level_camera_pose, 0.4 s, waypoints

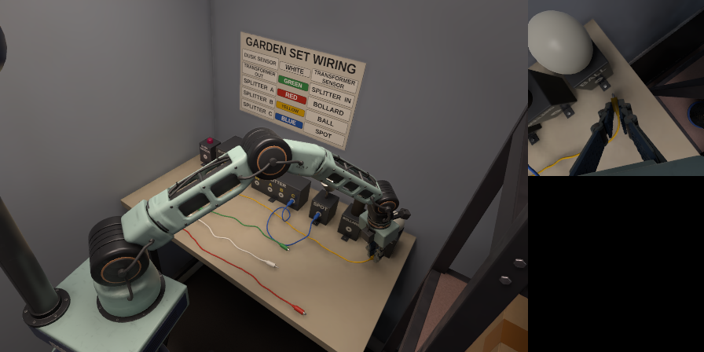R 397 794 662, 23 96 14, 53 0 -85, 13. Base. Camera 857, 3 60 80, 100 -6 0
R599699416523596514553500415013 B500500500

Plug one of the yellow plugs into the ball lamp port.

R601699418518596520575500434000
